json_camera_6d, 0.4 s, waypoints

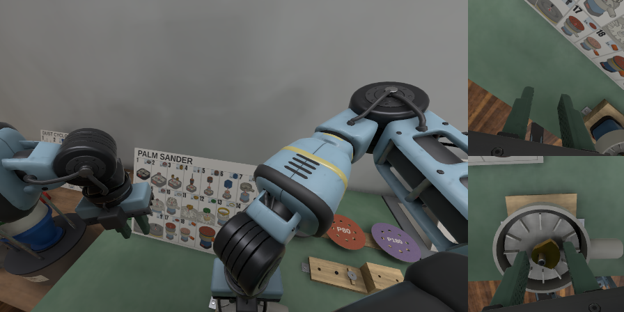R 22 287 339, 1 80 60, 100 1 -4, 40. L -223 169 378, 0 81 58, 97 -13 18, 30. Base. Head -16 36. Camera 565, 0 -80 -59
{"right": {"position": [0.022, 0.287, 0.339], "rotation": [0.040, -0.601, 0.798, 0.999, 0.013, -0.040], "gripper": 0.040}, "left": {"position": [-0.223, 0.169, 0.378], "rotation": [-0.226, -0.569, 0.791, 0.974, -0.133, 0.182], "gripper": 0.030}, "base": [0.000, 0.000, 0.000], "head": [-0.280, 0.637]}

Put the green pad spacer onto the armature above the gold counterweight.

{"right": {"position": [0.050, 0.229, 0.335], "rotation": [0.181, -0.594, 0.784, 0.983, 0.099, -0.153], "gripper": 0.040}, "left": {"position": [-0.320, 0.158, 0.395], "rotation": [-0.519, -0.460, 0.721, 0.854, -0.309, 0.418], "gripper": 0.042}, "base": [0.000, 0.000, 0.000], "head": [-0.279, 0.637]}
